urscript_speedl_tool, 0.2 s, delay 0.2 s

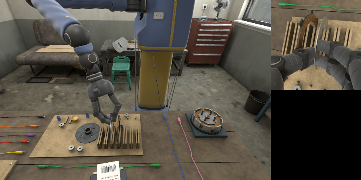R -100 454 436, 32 88 -36, -95 28 -15, 0, tips 0 -10 176, 15 10 178, -15 9 178. Base. Camera 579, 1 57 82, 100 -1 0

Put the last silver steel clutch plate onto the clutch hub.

speedl(in_tool([0.006, -0.018, -0.058, -0.31, -0.03, 0.03]), a=5)
rq_move(255)
set_thumb([0.000, 0.000, 0.000])
set_index([0.000, 0.000, 0.000])
set_middle([0.000, 0.000, 0.000])
set_base([0.000, 0.000, 0.00])
